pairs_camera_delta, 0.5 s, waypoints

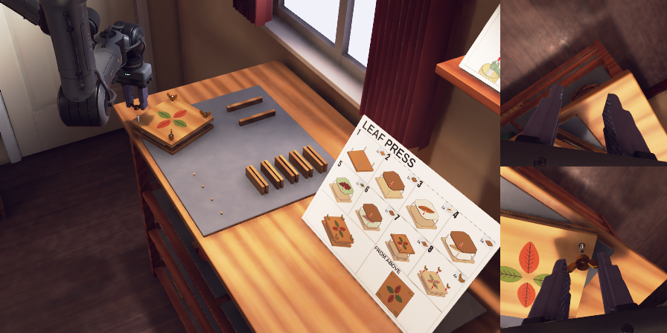R -319 -180 1618, -1 76 65, -96 -20 22, 32. L -439 -223 1664, -1 76 65, 28 -62 73, 46. Base. Camera 1024, 1 -76 -65

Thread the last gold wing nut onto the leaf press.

R: position x=+0 y=+17 z=+13 grip=-32 | L: position x=+0 y=+0 z=+0 | base forward=+0 left=+0 turn_left=+0.0
